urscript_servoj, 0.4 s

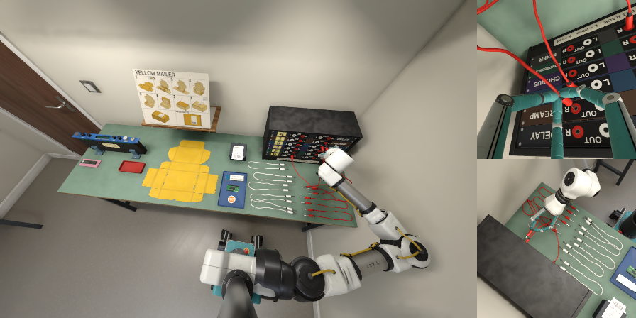R joints 79 73 -72 124 48 -85 14, 637 -432 1086, 62 -28 -73, 69 64 34, 1, tips 0 -3 200, 11 6 200, -4 4 200. Torso joints 352. Base. Camera 73 0 1862, 50 9 -86, 16 -99 -1
servoj([1.3740, 1.2775, -1.2526, 2.1703, 0.8426, -1.4781, 0.2440])
rq_move(253)
set_thumb([0.000, -0.003, 0.200])
set_index([0.011, 0.006, 0.200])
set_middle([-0.004, 0.004, 0.200])
set_torso([0.352])
set_base([0.000, 0.000, 0.0000])

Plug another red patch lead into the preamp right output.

servoj([1.3697, 1.2852, -1.2522, 2.1764, 0.8394, -1.4654, 0.2446])
rq_move(255)
set_thumb([0.000, 0.005, 0.196])
set_index([0.000, 0.001, 0.196])
set_middle([0.006, -0.003, 0.195])
set_base([0.000, 0.000, -0.0003])
